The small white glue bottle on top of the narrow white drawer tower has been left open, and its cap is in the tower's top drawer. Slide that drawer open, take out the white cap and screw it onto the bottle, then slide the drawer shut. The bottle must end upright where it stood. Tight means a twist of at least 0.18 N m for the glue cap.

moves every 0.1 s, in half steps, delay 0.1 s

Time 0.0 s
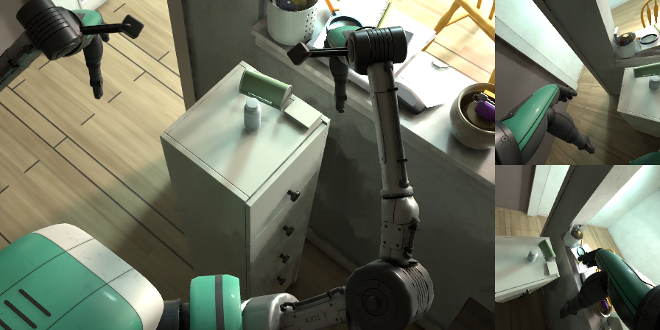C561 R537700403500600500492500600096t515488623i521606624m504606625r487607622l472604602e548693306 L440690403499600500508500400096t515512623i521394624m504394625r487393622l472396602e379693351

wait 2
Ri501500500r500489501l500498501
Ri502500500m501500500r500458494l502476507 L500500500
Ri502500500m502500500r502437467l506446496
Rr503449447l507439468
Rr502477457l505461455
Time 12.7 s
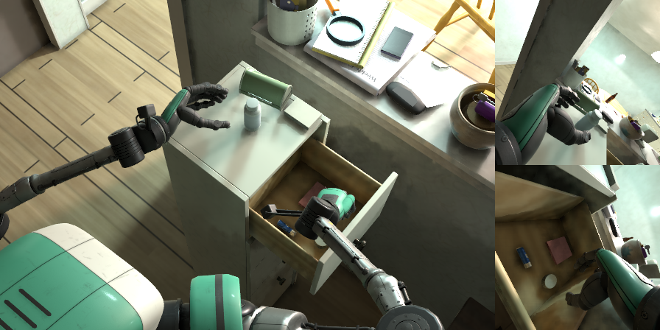C561 R546798378525596486527507596052t515513624i524580626m506580625r490540566l479539560e558710291 L488753424596528507507500400065t515493625i521414626m504413625r488412622l472411609e367762365

hold
hold
hold
R498512499 L512506502t500499500i500502500m500503500r500503500l500502500
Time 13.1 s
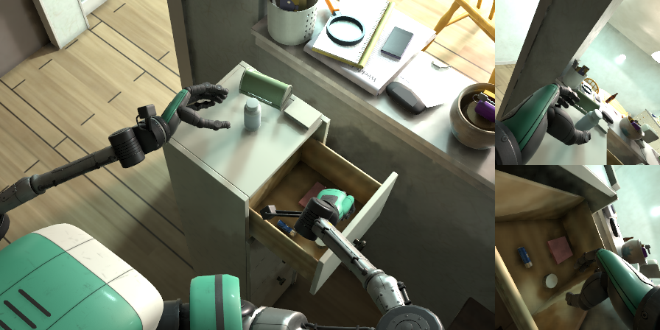C561 R546799378525596486527507596052t515513624i524580626m506580625r490540566l479539560e558710292 L488753424596528507507500400065t515493625i521414626m504413625r488412622l472411609e367762365

R495528496 L528512503t500493500i500507500m500508500r500508500l500508500
R489546494 L547522504t501500500i500499500m500501500r500505500l500505500
R487554494498498499500 L555524506t501489499i500504499m500502499r500505500l500504500
R489550496 L551524505t500500499i500502500m500503500r500502500
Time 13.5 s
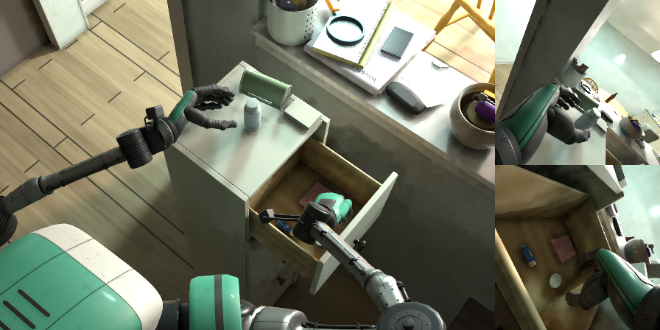C561 R545803378525596486527507596052t515513624i524580626m506580625r490540566l479539560e559713294 L493755425596528507507500400056t515489625i521418626m504418625r488418622l473417609e372764366

R491540495 L540518505500500500500t500497500i500505500m500505500r500505500l500504500e537502502
R492528497 L528514503t500497500i500505500m500504500
R492518497 L516508501t500490500m500501500
R496510499 L509504499t501475495i500512498m500505499
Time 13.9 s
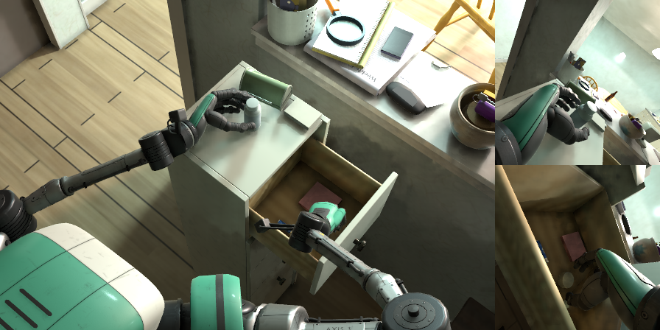C561 R543812377525596486526508596052t515513624i524580626m506580625r490540566l479539560e562717298 L502759426596528507507500400050t515486624i521421625m504422625r488423622l473421609e380765366

Lt500498500i500502500m500501500
Lt500507501i500498501m500501501
Lt500512502m500500501
Lt500506500
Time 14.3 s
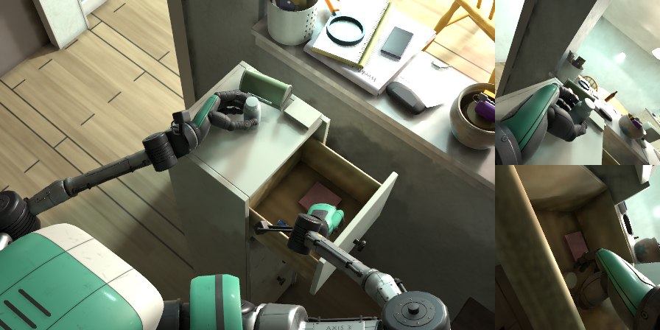C561 R543814377525596486526508596052t515513624i524580626m506580625r490540566l479539560e562718299 L504760426596528507507500400038t515478624i521425625m504424625r488424622l473421609e382766366

R500500500 Lt500501500
R500506500
R500510500
R500512500
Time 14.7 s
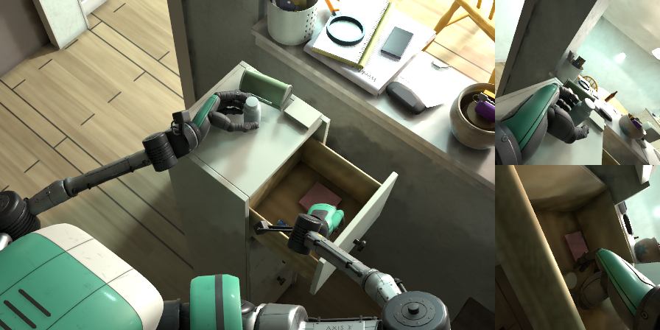C561 R543814377525596486526508596052t515513624i524580626m506580625r490540566l479539560e562718299 L503760426596528507507500400044t515483624i521423626m504424626r488424622l473421609e382766366

R500510500
R501510498
R501510498
R500510500
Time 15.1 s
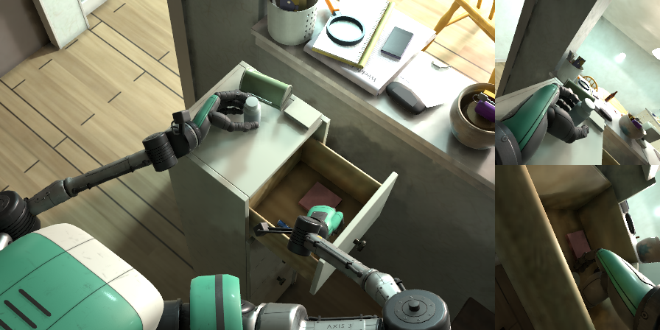C561 R543816377525596486526508596052t515513624i524580626m506580625r490540566l479539560e563720300 L504760426596528507507500400044t515482625i521423626m504424626r488424622l473421609e382766366

R500498500
R501498498
hold
hold
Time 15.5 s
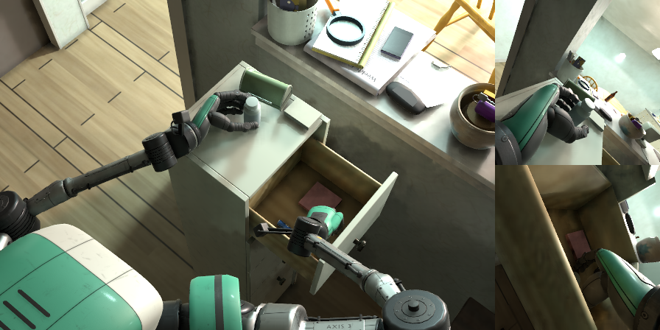C561 R543816377525596486526507596052t515513624i524580626m506580625r490540566l479539560e563720300 L503760425596528507507500400044t515482625i521423626m504424626r488424622l473421609e382766366

hold
hold
R498500499t500504501i500496500m500497501 Lt500496500i500506500m500505500r500504500l500503500
Rt500505501i500495500m500496501 Lt500495500m500506500r500505500l500504500
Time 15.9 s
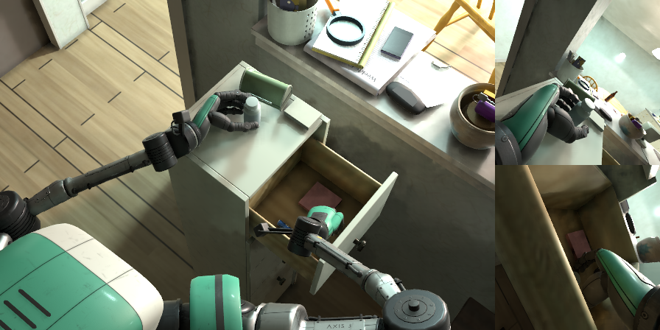C561 R543816377525596486526508596052t515513624i524580626m506580625r490540566l479539560e563720300 L503760426596528507507500400044t515482625i521423626m504424626r488424622l473421609e382766366

Ri500495499m500495500 Lt500495500i500507500m500506500r500505500l500504500
Rt500505500i500494500m500495500 Lt500495500i500507500m500506500r500505500l500504500
Rt500504500i500495500m500495500 Lt500496500i500507500m500503500r500505500l500504500
Rt500505500i500495500m500495500 Lt500498499i500503499m500502499r500506500l500506500
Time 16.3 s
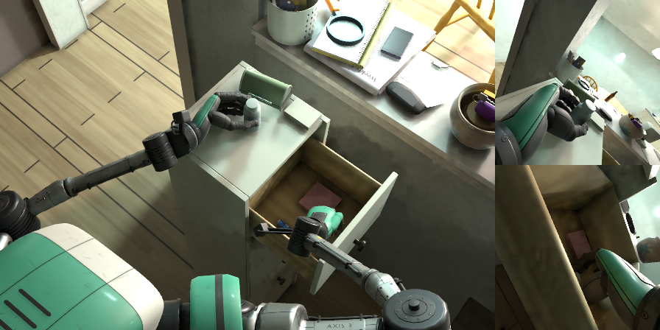C561 R542817377525596486526508596041t515519625i524574625m506575625r490540566l479539560e563720300 L504760426596528507507500400032t515478625i521431626m504430626r488430622l472426609e382766366

Rt500505500i500494500m500495500 Lt501482495i500509497m500505498r500506500l500509500
Rt500505500i500495500m500495500 Lt503468489i499515494m500508496r500504499l500507500
Rt500501500i500499500m500495500 Lt503461485i499519493m500510496r500505498
Rm500495500 Li499520493r501506498
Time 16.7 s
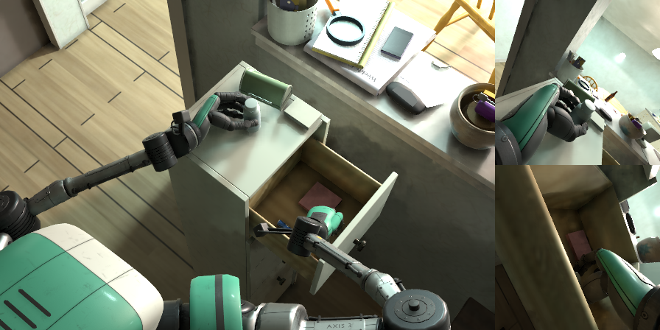C561 R542817377525596486526508596031t515523625i524569626m506569625r490540566l479539560e563720300 L503760426596528507507500400029t516477624i521433625m504432625r487433622l472435609e382766366

Rt500505499i500496499m500499499 Lt502464486
Rt501521495i499489498m500493497r500500498l500500498 Lm501510497
Rt503533488i498484495m500487494r500500497 Lr500505499
Rt504536486i497482494m500485493l501500497
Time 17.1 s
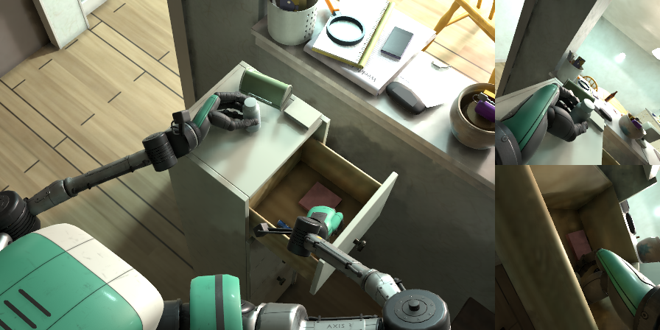C561 R543817377525596486526508596029t515523625i524568626m506567625r490540566l478539559e563720300 L504760426596528507507500400028t517475624i521433625m504432625r488434622l472436609e382766366

Ri497481494m499484493r500500497
Ri497480494m499483493r500500497l501501498
Rt504534486i497479493l501500498
Rt504535486m500483493r500500497l500500498
